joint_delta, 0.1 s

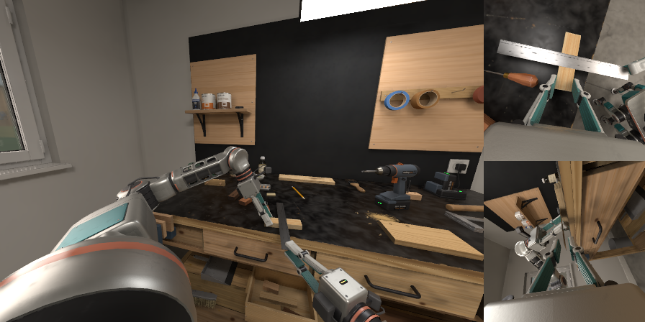R joints 82 -6 -79 85 -128 12 -89, 521 368 20, 10 100 0, 0 0 -100, 20. L joints -26 87 66 105 -106 99 127, 559 534 28, 38 -29 -88, -61 -80 0, 37. Torso joints 140. Camera 203 82 371, 46 86 -20, 88 -47 0

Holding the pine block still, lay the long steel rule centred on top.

R483554517571481526501500 L500499499501500497501464
